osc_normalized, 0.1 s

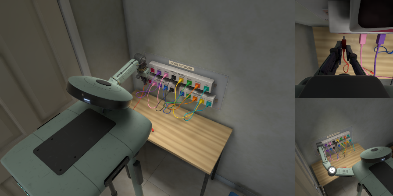R 782 297 202, 21 0 -98, 0 -100 0, 12. Base. Camera -209 -505 1123, 59 48 -65, 59 -81 -6

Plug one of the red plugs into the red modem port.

[0.027, -0.001, 0.001, 0.000, 0.000, 0.000, 0.99, 0.000, 0.000, 0.000]
